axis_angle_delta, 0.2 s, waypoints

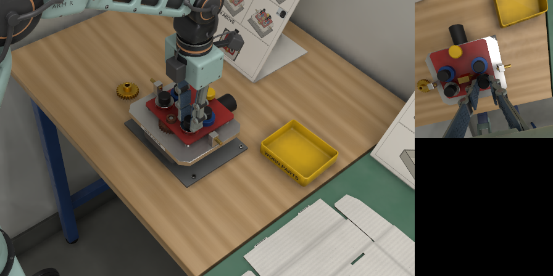R 499 48 118, 0 1 -100, 12 -99 -1, 25. Base. Camera 56 -583 939, 40 52 -75, 83 -56 6

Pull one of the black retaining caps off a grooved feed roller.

position: 0.1 -0.2 1.2; gripper: 1.4
base: 0.0 0.0 0.0
